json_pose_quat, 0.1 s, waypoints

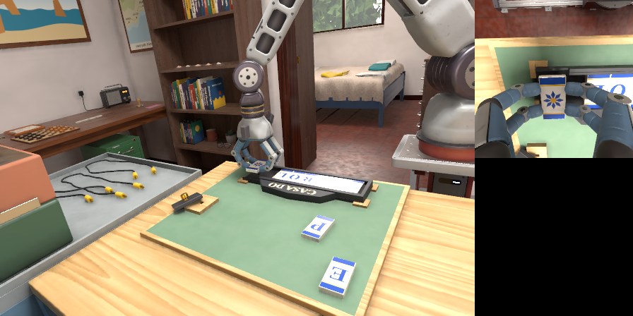R 569 -431 38, 0 0 -100, 0 100 0, 31, tips 18 -24 130, 18 22 129, -18 23 130, -18 -24 130. Base. Camera 1200 -5 369, -73 -58 -36, -58 81 -12
{"arm": {"position": [0.569, -0.431, 0.038], "rotation": [0.002, 0.000, 1.000, 0.001], "gripper": 0.031, "thumb": [0.018, -0.024, 0.130], "index": [0.018, 0.022, 0.129], "middle": [-0.018, 0.023, 0.130], "ring": [-0.018, -0.024, 0.130]}, "base": [0.000, 0.000, 0.000]}

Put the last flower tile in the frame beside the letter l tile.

{"arm": {"position": [0.569, -0.430, 0.029], "rotation": [-0.001, -0.003, 1.000, -0.002], "gripper": 0.016, "thumb": [0.018, -0.017, 0.127], "index": [0.018, 0.010, 0.124], "middle": [-0.018, 0.010, 0.124], "ring": [-0.018, -0.009, 0.124]}}
